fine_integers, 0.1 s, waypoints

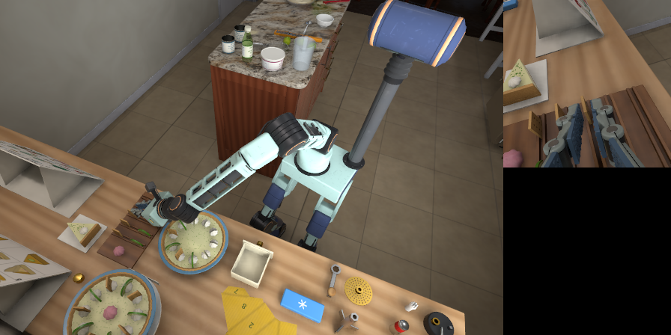R 614 -369 89, 15 -78 -61, -98 -19 0, 14. Base. Camera 806 234 979, -51 -35 -78, -60 80 3
61378,-36946,8885,18552,-15350,9070,1400,0,0,0

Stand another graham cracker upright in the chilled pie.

62376,-38947,8285,18982,-14973,9352,2800,54,7,1
